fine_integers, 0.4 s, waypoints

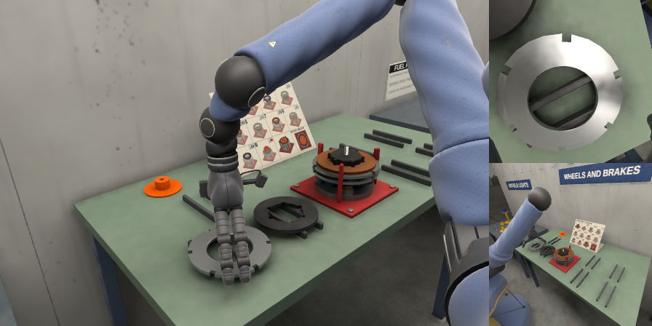R 521 -307 30, -5 9 -99, -48 87 11, 152, tips 0 -118 157, 15 118 160, -15 118 160. Base. Camera 244 291 513, 34 -85 -41, -94 -35 -4
52102,-30671,2956,7826,-30078,-1618,15230,0,-11814,15688,1517,11791,16037,-1517,11771,16046,0,0,0

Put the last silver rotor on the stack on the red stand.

51868,-30321,1782,7817,-30104,-1627,15230,0,-11814,15685,1517,11786,15973,-1517,11848,16032,3,1,-1
